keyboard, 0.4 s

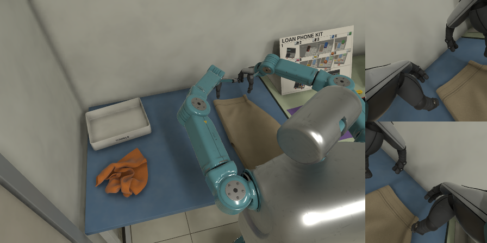R 271 870 1006, -10 99 -2, -36 -1 93, 71, tips 15 3 125, 21 90 125, 4 90 125. L 125 871 972, 11 99 2, 9 1 -100, 58, tips 15 -11 124, 21 -83 125, 4 -84 125. Base. Camera 1781, -4 75 66, 100 6 0

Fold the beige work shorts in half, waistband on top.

R> d1 f18 w4 x12 thumb 0 3 0 index 0 -3 0 middle 0 -3 0 L> d7 f19 w7 k1
